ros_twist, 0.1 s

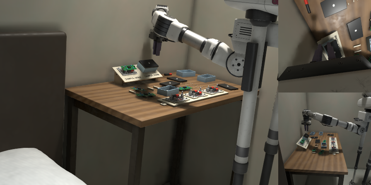R 842 -159 148, 5 -2 -100, -98 19 -5, 17. Base. Camera -515 1359 480, 67 -70 -27, -70 -71 9

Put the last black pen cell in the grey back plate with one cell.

twist: {linear: {x: 0.000, y: 0.000, z: 0.000}, angular: {x: 0.00, y: 0.00, z: 0.00}}
gripper: {position: 0.017}
cmd_vel: {linear: {x: -0.028, y: -0.092}, angular: {z: 0.00}}
